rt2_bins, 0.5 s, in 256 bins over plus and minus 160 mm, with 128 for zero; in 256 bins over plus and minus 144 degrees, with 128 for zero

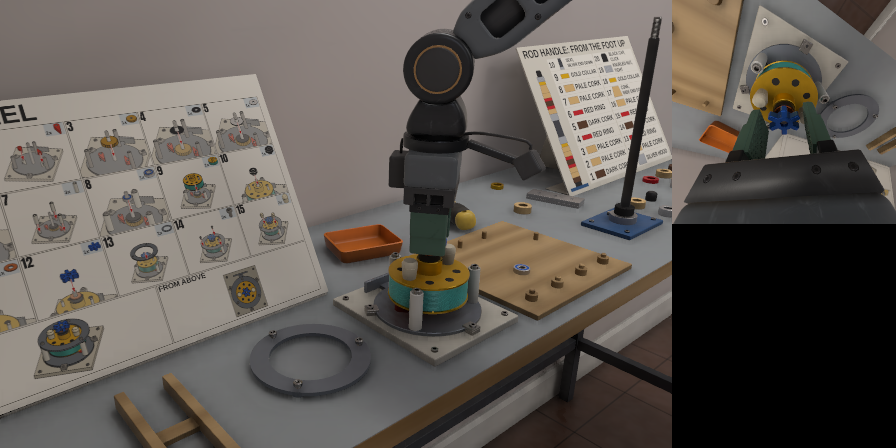R 453 266 856, 0 0 -100, -54 84 0, 45. Base. Camera 57 778 1119, 68 -63 -36, -68 -73 -1

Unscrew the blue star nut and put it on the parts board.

0 128 128 128 128 128 72 132 128 128 128
